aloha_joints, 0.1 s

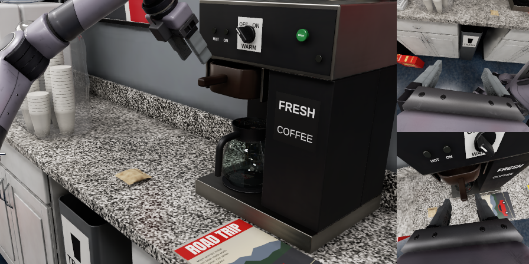R joints 123 1 61 74 88 92 -38, 392 -610 1330, 43 -45 -78, -72 -70 1, 56. L joints 88 101 -42 127 -52 77 -13, 311 314 1214, 54 -52 -67, -75 -66 -9, 94. Torso joints 384. Camera -523 -677 1471, 94 6 -33, 6 -100 1
[1.543, 1.770, -0.734, 2.224, -0.902, 1.345, -0.225, 1.00, 2.147, 0.022, 1.072, 1.292, 1.528, 1.611, -0.669, 0.60, 0.384]

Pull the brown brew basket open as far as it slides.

[1.543, 1.770, -0.734, 2.223, -0.902, 1.346, -0.225, 1.00, 2.156, 0.042, 1.078, 1.237, 1.534, 1.610, -0.643, 0.60, 0.384]
